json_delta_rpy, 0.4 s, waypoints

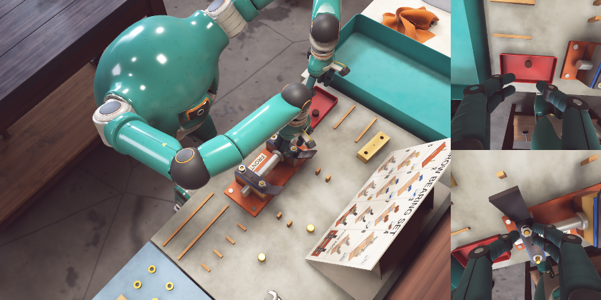R 469 51 106, -1 2 -100, -31 -95 -1, 20, tips 0 -19 145, 12 18 147, -12 18 146. L 420 238 142, -1 0 -100, -2 -100 0, 34, tips 0 26 145, 12 -25 146, -12 -25 147. Base. Camera 816 -483 1209, -39 32 -86, 76 64 -11

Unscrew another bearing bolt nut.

{"right": {"position": {"x": 0.5, "y": -0.9, "z": 1.3}, "rotation": {"roll": -0.6, "pitch": 0.4, "yaw": -55.3}, "thumb": {"thumb_x": 0.0, "thumb_y": -0.1, "thumb_z": 0.0}, "index": {"index_x": 0.0, "index_y": 0.0, "index_z": -0.3}, "middle": {"middle_x": 0.0, "middle_y": 0.0, "middle_z": 0.5}}, "left": {"position": {"x": -0.2, "y": 0.1, "z": -0.3}, "thumb": {"thumb_x": 0.0, "thumb_y": -0.1, "thumb_z": 0.0}, "index": {"index_x": 0.0, "index_y": 0.1, "index_z": -0.1}, "middle": {"middle_x": 0.0, "middle_y": -0.8, "middle_z": -0.3}}}
